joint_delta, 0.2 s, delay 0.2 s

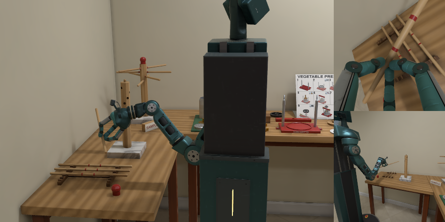R joints -81 23 116 30 -63 141, 99 565 208, -1 70 -72, 48 -63 -61, 7, tips 0 -18 153, 8 4 149, -8 4 149. Torso joints 618. Base. Camera -1475 -69 778, 94 21 -27, 21 -98 -3

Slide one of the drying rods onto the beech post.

R497441551441658603493t500514493i494496496m506497497
